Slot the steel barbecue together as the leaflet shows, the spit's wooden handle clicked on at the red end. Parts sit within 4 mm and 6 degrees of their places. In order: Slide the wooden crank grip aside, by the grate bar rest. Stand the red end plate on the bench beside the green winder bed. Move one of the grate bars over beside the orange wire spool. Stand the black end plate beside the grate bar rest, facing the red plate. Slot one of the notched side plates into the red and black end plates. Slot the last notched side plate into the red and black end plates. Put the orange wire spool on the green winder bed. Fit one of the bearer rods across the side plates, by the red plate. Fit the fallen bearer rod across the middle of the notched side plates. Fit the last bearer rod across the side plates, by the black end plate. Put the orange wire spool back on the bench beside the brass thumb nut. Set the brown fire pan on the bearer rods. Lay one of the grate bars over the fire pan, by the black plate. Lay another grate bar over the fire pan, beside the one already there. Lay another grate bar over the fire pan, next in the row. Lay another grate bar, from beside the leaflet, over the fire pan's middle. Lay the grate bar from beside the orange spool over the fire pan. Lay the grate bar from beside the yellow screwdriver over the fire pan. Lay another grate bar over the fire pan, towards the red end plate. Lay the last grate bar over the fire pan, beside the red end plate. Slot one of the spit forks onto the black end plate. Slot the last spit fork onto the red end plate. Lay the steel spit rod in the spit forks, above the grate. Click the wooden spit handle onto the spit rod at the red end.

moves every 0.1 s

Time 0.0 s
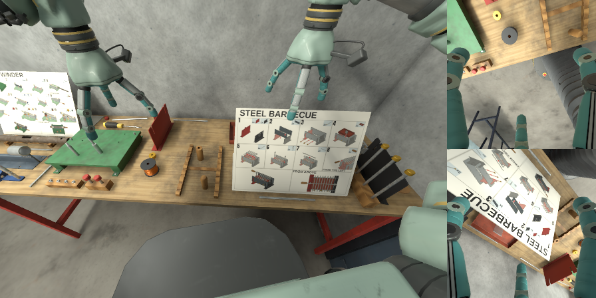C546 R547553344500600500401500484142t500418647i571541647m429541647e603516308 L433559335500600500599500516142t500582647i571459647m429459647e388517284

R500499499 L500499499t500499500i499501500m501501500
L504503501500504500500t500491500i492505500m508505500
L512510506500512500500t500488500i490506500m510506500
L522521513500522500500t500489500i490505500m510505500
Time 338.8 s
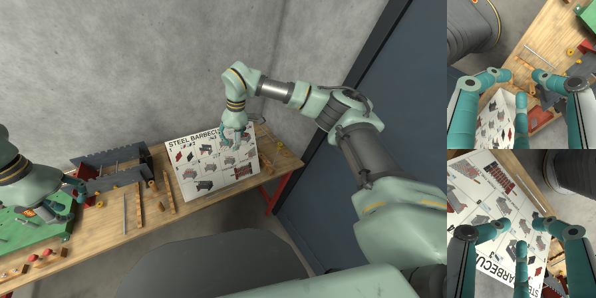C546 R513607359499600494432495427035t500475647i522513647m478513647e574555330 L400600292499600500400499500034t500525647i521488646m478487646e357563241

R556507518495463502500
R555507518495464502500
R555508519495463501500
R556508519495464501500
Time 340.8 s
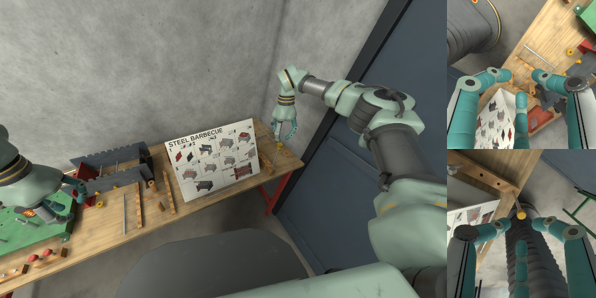C546 R564615377509598481540479411035t500475647i522513647m478513647e590552325 L400601292500600500400499500034t500525647i521488646m478487646e356563241

Re498520501 Le501500503
Re496520501
Re495520501
Re493518503
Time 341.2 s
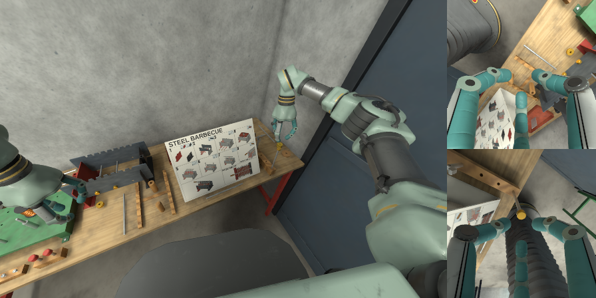C546 R564615377509598481540479411035t500475647i522513647m478513647e591559325 L400601292499600500400499500034t500525647i521488646m478487646e356563241

hold
Re494509502
hold
hold
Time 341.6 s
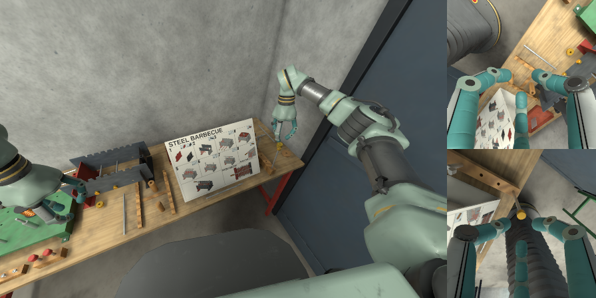C546 R564615377509598481540479411035t500475647i522513647m478513647e590562324 L400600292499600500400499500034t500525647i521488646m478487646e356562241

hold
hold
R501509497501500500500
R502519495e502510498
R503531492e505513496
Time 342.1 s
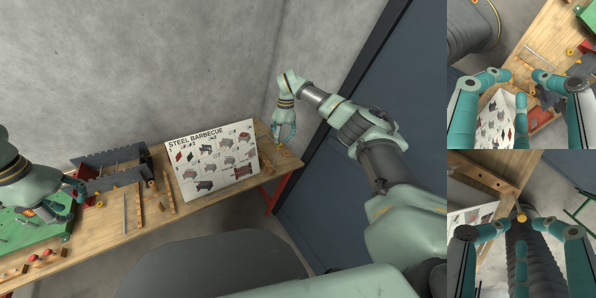C546 R564619376509598481540479411035t500475647i522513647m478513647e591564324 L400601292499600500400499500034t500525647i521488646m478487646e357562241

R504534492
R503530492
R503521494
R501510497
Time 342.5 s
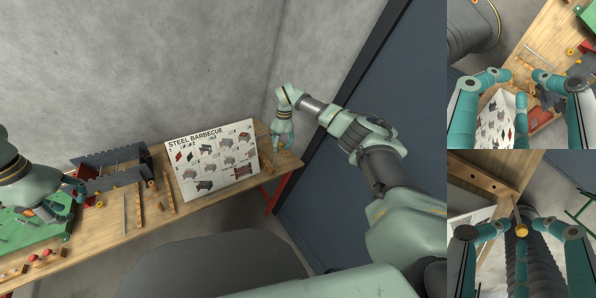C546 R565629374509598481540479411035t500475647i522513647m478513647e593569322 L400600292499600500400499500034t500525647i521488646m478487646e356562241

R501503498
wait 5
R500499499
hold
hold
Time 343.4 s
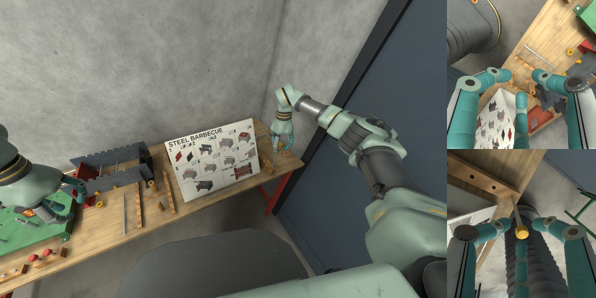C546 R565630374509598481540480411035t500475647i522513647m478513647e593569322 L400600292499600500400499500034t500525647i521488646m478487646e356562241

Rt500506500i496498500m504497500
hold
Rt500506500i496497500m505497500
Rt500506500i496497500m505498500
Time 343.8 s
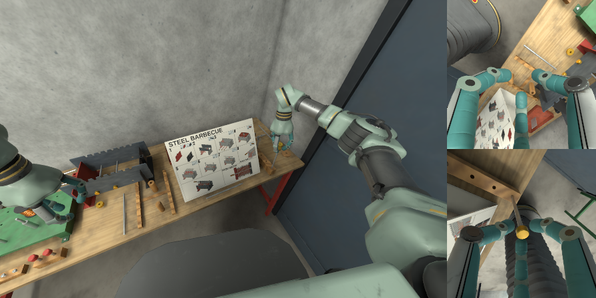C546 R565630374509598481540480411024t500481647i518510647m482510647e593569322 L400600292499600500400499500034t500525647i521488646m478487646e356562241

Rt500506500i496497500m505498500
Rt500506500i495498500m505497500
Rt500506500i495498500m505497500
Rt500502499i498499499m501499499
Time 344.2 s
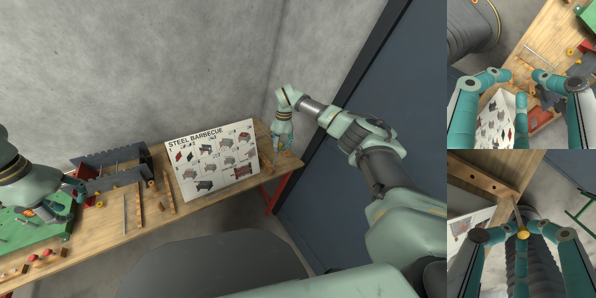C546 R565630374509598482540480411015t500487648i515509648m486508648e593569322 L400600292499600500400499500034t500525647i521488646m478487646e356562241

Rt500514492i482489489m518489488
Rt500526482i468481473m533481472
Rt500534473i460477459m540477459
Rt500532475i461477461m540478461
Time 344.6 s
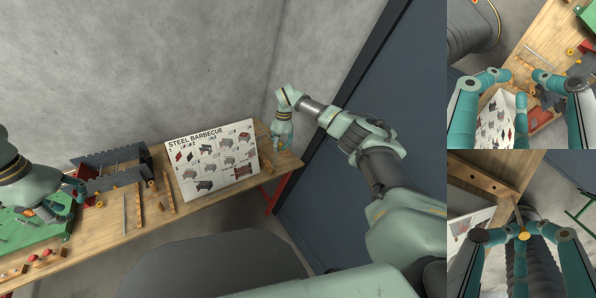C546 R565630374509598482540480411004t500494643i512505645m489500643e593569322 L400600292499600500400499500034t500525647i521488646m478487646e356562241

Rt500530477m539480462
Rt500523482i468485469m535487468
Rt500522483
Rt500488506i502504505m500507505
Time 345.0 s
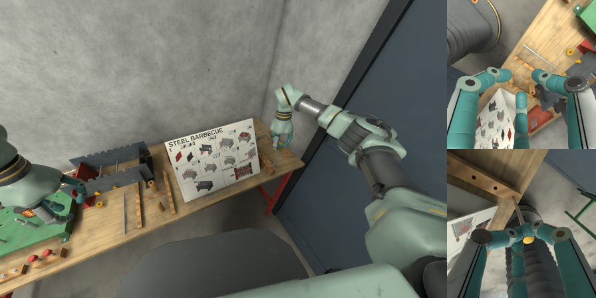C546 R565630374509598482540480411000t500497641i508501642m491498642e593569322 L400600292499600500400499500034t500525647i521488646m478487646e357562240

hold
Ri500504504m502506504
Rt500487502i510510501m489510501
Rt500488501i515513500m484514500
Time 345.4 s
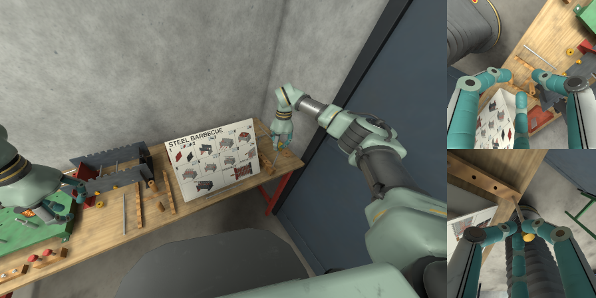C546 R565630374509598482540480411017t500482646i515504646m485503646e593569322 L400600292499600500400499500034t500525647i521488646m478487646e357562241

Ri516515500m483515499
Ri508509500m492510500
Rt500498500i500502500m500502500
Ri497498501m503499501
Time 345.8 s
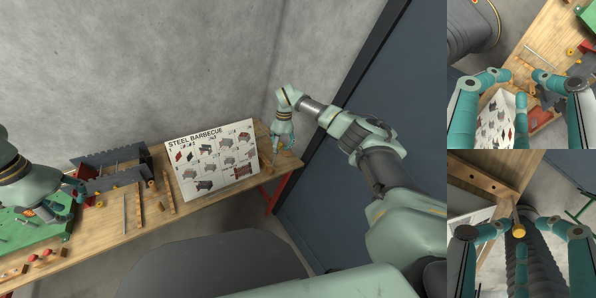C546 R565630374509598481540480411040t500475647i525515646m475515646e593569322 L400600292499600500400499500034t500525647i521488646m478487646e356562241

Rm503497501
hold
Ri499499500
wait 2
R500494500
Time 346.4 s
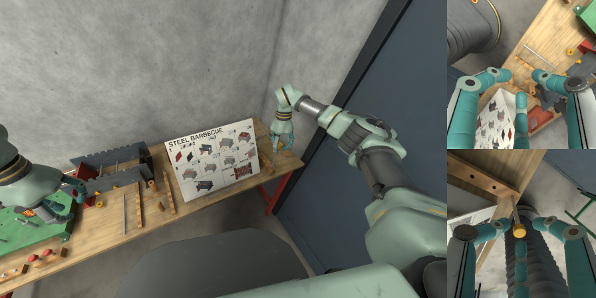C546 R565630374509598481540480411036t500474647i523513647m477513647e593569322 L400600292499600500400499500034t500525647i521488646m478487646e356562241

R499488501
R499480502
R498474503
R498468503
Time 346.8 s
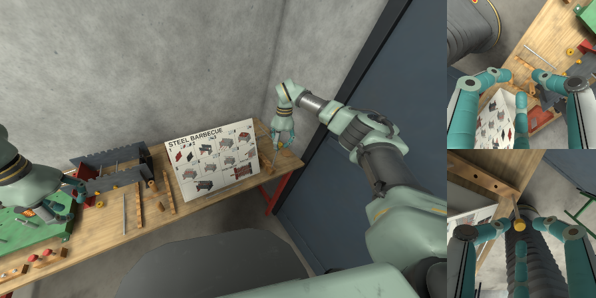C546 R564625375509598482540480411036t500474647i523513647m477513647e592566323 L400600292499600500400499500034t500525647i521488646m478487646e356562241

R498465504e491473507
R499468503
R499474503
R500485500
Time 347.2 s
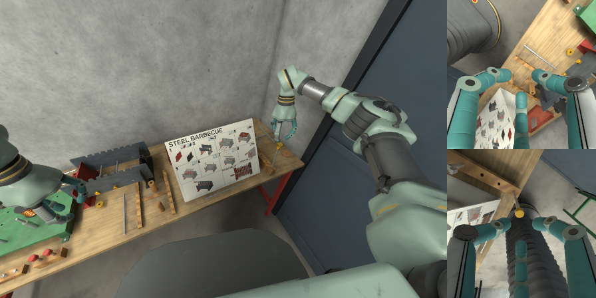C546 R564614377509598482540480411036t500474647i523513647m477513647e591558324 L400601292499600500400499500034t500525647i521488646m478487646e356563241

hold
hold
R501499499
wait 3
Rt500492503i507504502m493504502
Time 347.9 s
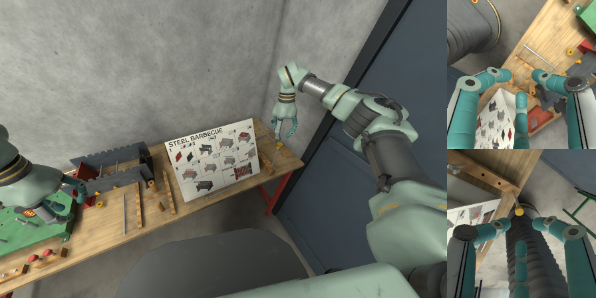C546 R564612377509598481540480411036t500474647i523513647m477512647e590557325 L400601292499600500400499500034t500525647i521488646m478487646e356563241

Rt500474506i522513505m478513505
Rt500459503i538522502m462523502
Rt500454497i541523497m459524497
Ri529517495
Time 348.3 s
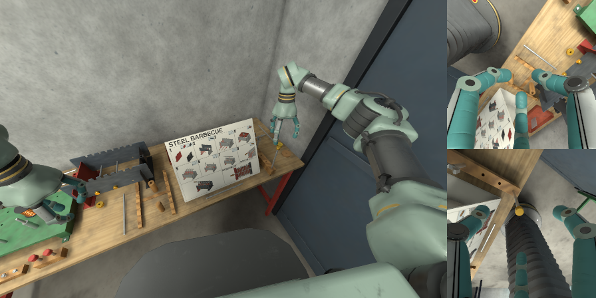C546 R564612377509598481540480411114t500435651i556532651m444532651e590557325 L400601292499600500400499500034t500525647i521488646m478487646e356563241

Rt500482496
Rt500493498
hold
R501499498501500501500t500506500i497498500m503498500
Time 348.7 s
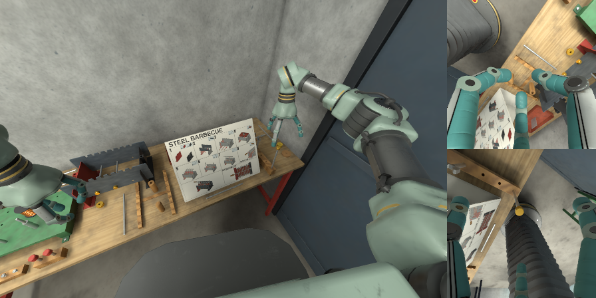C546 R563612377509598481540480411142t500417647i570541647m430540647e590557325 L400601292499600500400499500034t500525647i521488646m478487646e356563241

R503501497504500504500t500513500i490494500m510494500
R505503495508501509500m510494500
R508506494513501515500t500510499i491495499m509495499
R511508492516502519500t500506499i492495499m509495499
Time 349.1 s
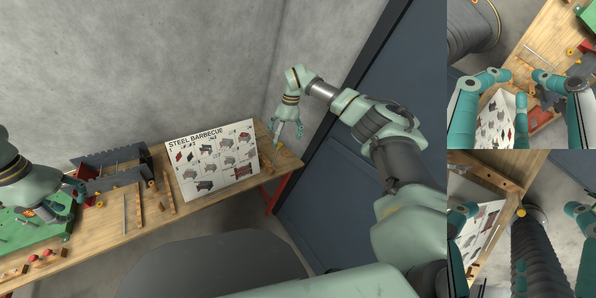C546 R564614376500599489541490409122t500431647i560535647m441534647e599561320 L400601292500600500400500500034t500525647i521488646m478487646e357562241

R513510492518503522500t500505500i491495500m510495500
R513510491519503523500t500505500i490494500m511494500
R512510492520503523500t500507500i490494500m511494500
R511510492520503522500t500508500i490494500m510494500
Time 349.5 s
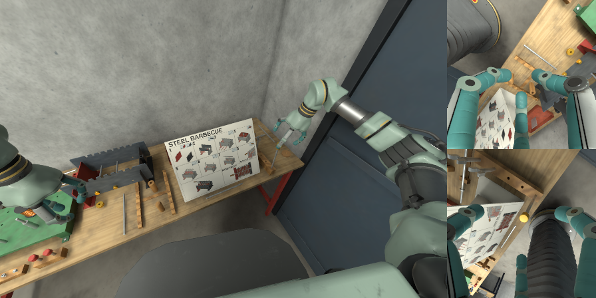C546 R567618375474596512536522409099t500438647i549528647m453527647e615573306 L400601292499600500400499500034t500525647i521488646m478487646e356563241

R510510492519503522500t500508500i490494500m510494498
R510511492519503522500t500508500i490494496m510494494
R511511492519503523500t500508500i490494492m510494491
R511511492520503523500t500509500i489494488m512493488
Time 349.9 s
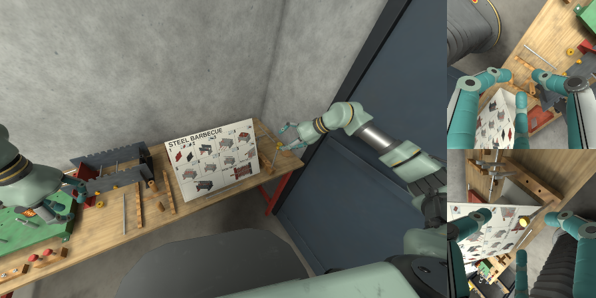C546 R570621373451580534523550417073t500448647i536521643m466520641e627582288 L400601292499600500400499500034t500525647i521488646m478487646e356563241

R510511492520502523500t500511497i489494490m510494492
R510512492520502522500t500512492i490494493m509494495
R510513493519503522500t500512489i491495497m508495498
R510514493519503522500t500512489m505497499e491548465
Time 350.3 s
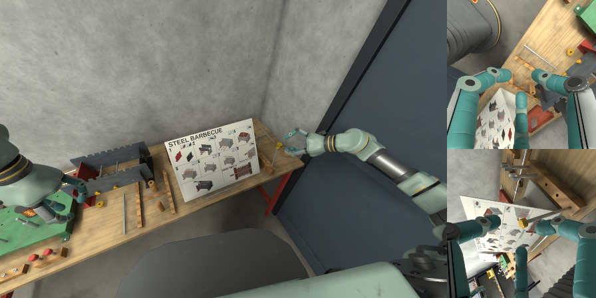C546 R573625371434554552504572431044t500463639i523514633m477513633e631589273 L399601293499600500400499500034t500525647i521488646m478487646e356563242

R509522493519504522500t500510493i495497500m505498500
R507532491519503522500t500508497i496497500m504498500
R505545490518503520500t500506499
R502552491516503518500t500505500i498499500
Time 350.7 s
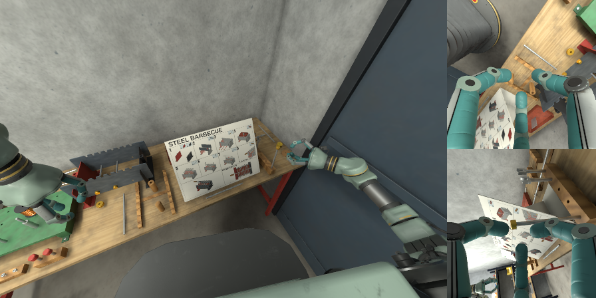C546 R576634369426522563481584449029t500474633i518510633m483510633e621612262 L399600293499600500400499500034t500525647i521488646m478487646e356562242

R499550492513502514500t500504500 L500499499
R497539494510502510500t500503499i498499499m502499499
R497522496506501505500t500506497i493496496m507496496
Rt500501499i498499499m501499499
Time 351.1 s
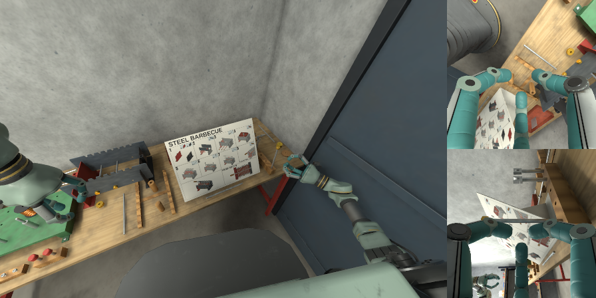C546 R576649367426503567468586461022t500479632i515509632m485509632e607626262 L400600293499600500400499500034t500525647i521488646m478487646e356563242

R500501499t500504498i495497497m505497497
Rt500500502i503502502m496502502
hold
R499498500
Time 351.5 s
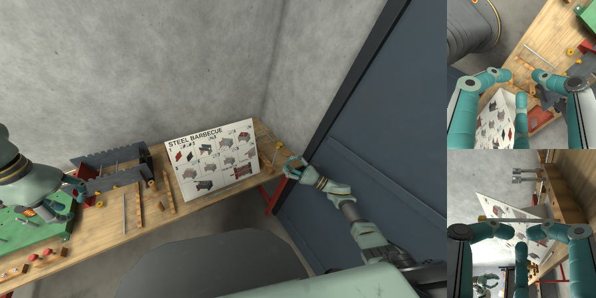C546 R576649367426502567467586461020t500481632i515508632m485508631e607626262 L400600293499600500400499500034t500525647i521488646m478487646e356563242

R496498502i502501501
R492498506
R487499510
R483499514
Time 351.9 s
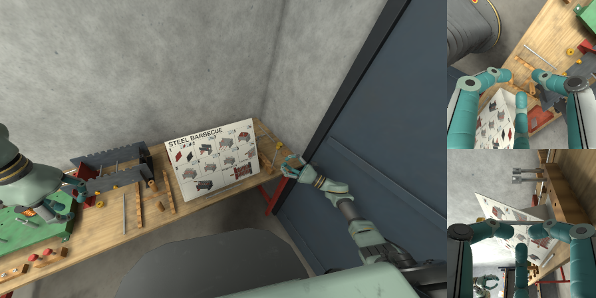C546 R573649369426502567468586461022t500481633i516509632m483509632e606626264 L400600293499600500400499500034t500525647i521488646m478487646e356563242

R481499515500499500500
R482499514
R485499512
R488500509
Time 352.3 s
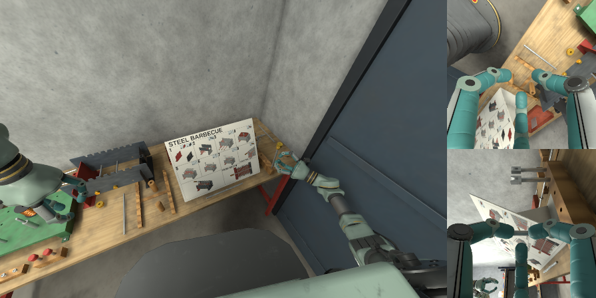C546 R567649375425502566468586461022t500481633i516509632m483509632e602627269 L400600293499600500400499500034t500525647i521488646m478487646e356563242

R491498507
R493499505
hold
hold
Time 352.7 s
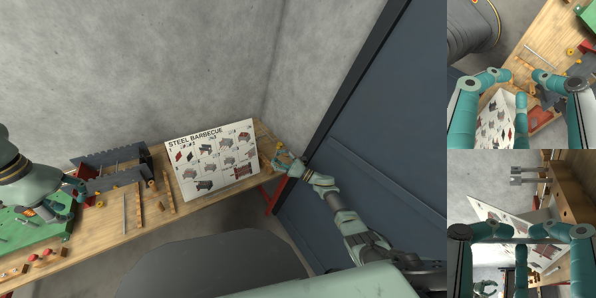C546 R564649377425502566468586461022t500481633i516509632m483509632e600627271 L400600293499600500400499500034t500525647i521488646m478487646e356562242

hold
hold
Rt500506500i496498500m504498500
hold
Rt500505500i496498500m504498500
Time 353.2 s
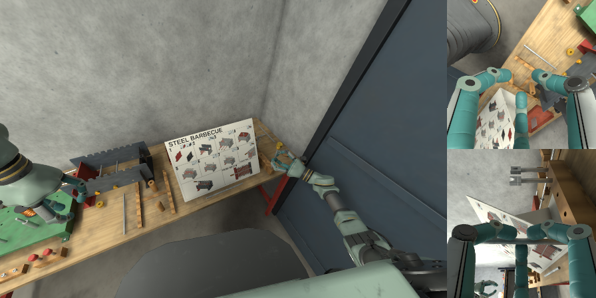C546 R564649377425502566468586461015t500486633i513508632m486508632e600627271 L400600293499600500400499500034t500525647i521488646m478487646e356562242

Rt500504500i496498500m504498500
Rt500504500i496498500m500500501
Rt500505500i496497500
Rt500505500i498499500
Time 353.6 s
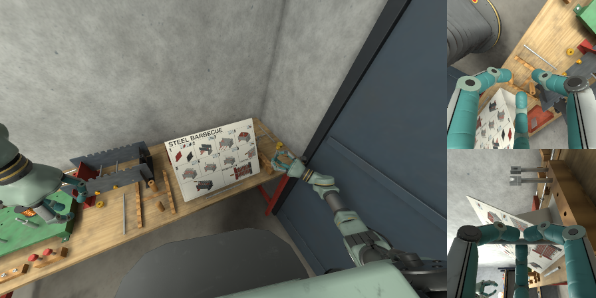C546 R564649377425502566468586461009t500490633i510505633m486508634e600627271 L400600293499600500400499500034t500525647i521488646m478487646e356562242

Rt500505499i501500500m500500499
Rt500504497i494497496m507496495
Rt500511490i484491486m519489485
Rt500517483i476486474m527484473
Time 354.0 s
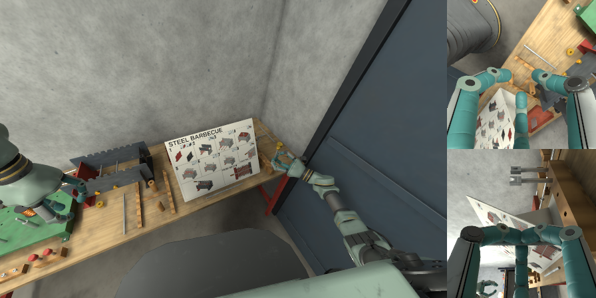C546 R564649377425502566468586461003t500493631i506503630m487507632e600627271 L400600293499600500400499500034t500525647i521488646m478487646e356562242

Rt500519483i476487474m528484471
Ri476487474
hold
Rm527484473
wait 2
R500496499
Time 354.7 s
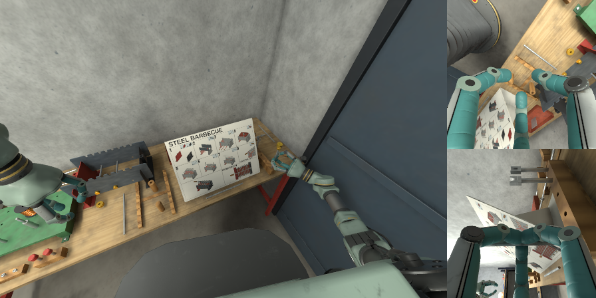C546 R564649377425502566468586461002t500494630i506503630m488507632e600627271 L400600293499600500400499500034t500525647i521488646m478487646e356562242

R500492499
R500485500
R501479500
R501476500
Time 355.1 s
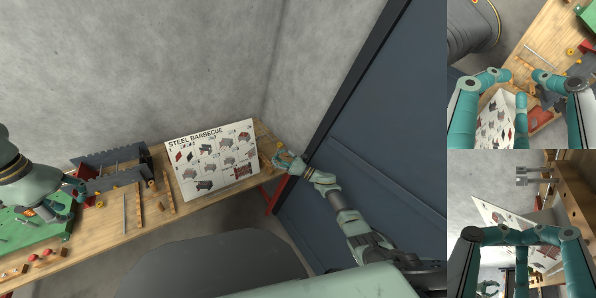C546 R564645377425503566468586461002t500494630i506503630m488508632e602627270 L400600293499600500400499500034t500525647i521488646m478487646e356562242

R500475499
R500475500
R500476500
R500483499
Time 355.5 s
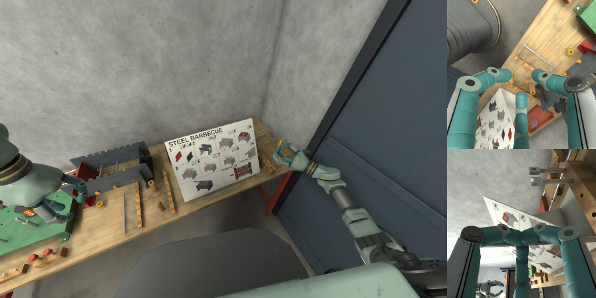C546 R564637378425502566468586461002t500494630i506503630m488508632e606624269 L400600293499600500400499500034t500525647i521488646m478487646e356562242

hold
hold
R500498499
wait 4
R499498499
hold
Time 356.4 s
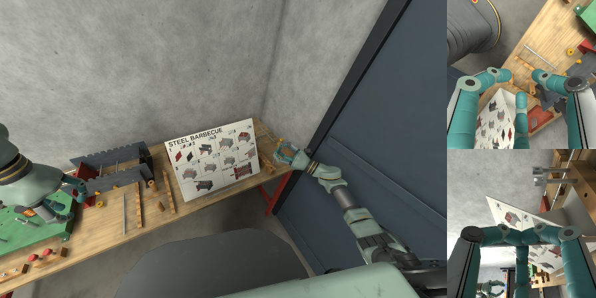C546 R564636378425502566468586461002t500494630i506503630m488508632e606624269 L400600293499600500400499500034t500525647i521488646m478487646e356562242

hold
hold
R496496498501495499500 L497488504499505497500
R491492497501489497500 L495477510499510493500
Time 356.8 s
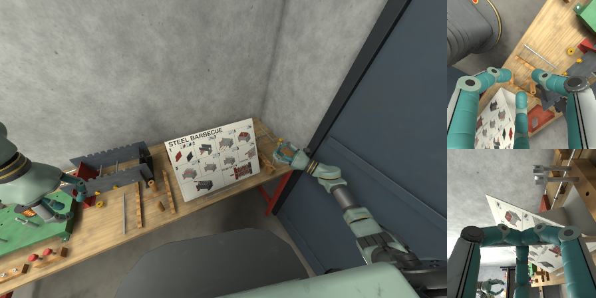C546 R563635377423502564470587460002t500494630i506503630m488508632e606624269 L399599294501600499400501502034t500525647i521488646m478487646e356562242

R485485495503481494500 L494469516503516487500
R480480494503475491500 L495470517507520483500
R477474493504472490500 L497476515511520480500
R476471492503472489500 L500483512513518478500
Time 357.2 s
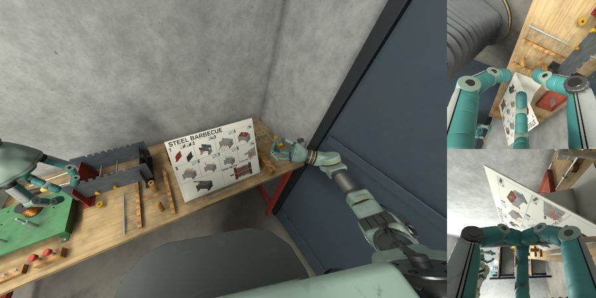C546 R555629375409509540491590458002t500494630i506503630m488508632e609616279 L398589300522597505405520526034t500525647i521488646m478487646e356560240

R475467491503472489500 L503490510512515474500
R474464491503472488500 L504493509510512472500
R473461491504473486500 L504495509506508470500
R471460492504473485500 L504497509502505469500
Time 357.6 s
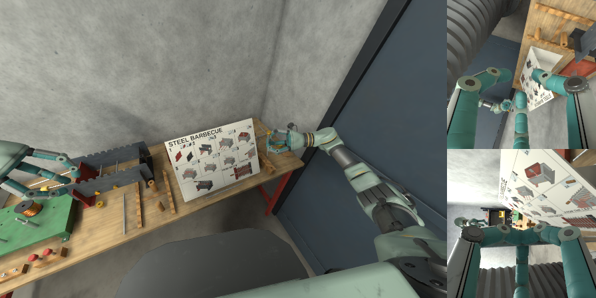C546 R546617371403523508518591463002t500494630i506503630m488508632e610603294 L401586304554584509422546541034t500525647i521488646m478487646e355562234

R470460491504474484500 L505499508497502468500
R469460490504474484500 L505500507493500468500
R468461489506476483500 L505501506489498469500
R466462488507476482500 L505501505486497471500
